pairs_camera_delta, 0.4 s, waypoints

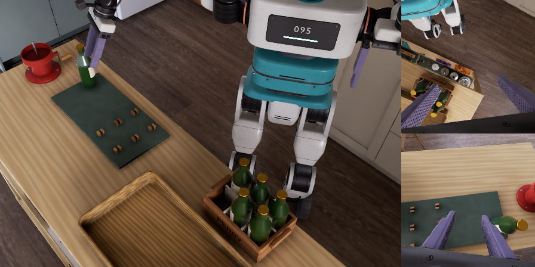R -370 -255 1418, -37 74 56, -44 -67 59, 58. L 438 -114 1001, 0 66 75, 97 18 -16, 128. Base. Camera 1140, 0 -66 -75

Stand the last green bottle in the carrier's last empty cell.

R: position x=-80 y=-83 z=+93 rotation rx=+0.2 ry=+11.9 rz=+14.3 | L: position x=+0 y=+0 z=+0 | base forward=+0 left=+0 turn_left=+0.0
